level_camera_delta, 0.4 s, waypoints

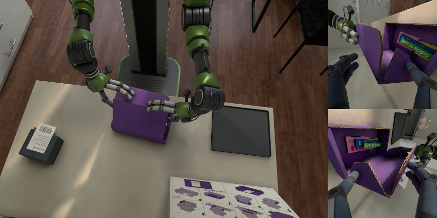R -145 860 397, 73 52 -44, 60 -80 4, 108, tips 0 -63 146, 12 62 147, -12 62 147. L -1 852 343, -86 50 11, 49 87 -8, 108, tips 0 63 146, 12 -62 146, -12 -62 147. Base. Camera 1034, 2 92 39, 100 -2 0

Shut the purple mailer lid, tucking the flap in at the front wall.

R506522521483481514499t500502500i500500500m500500500 L495522509501507476499t500498500i500499500m500500500 B500500500
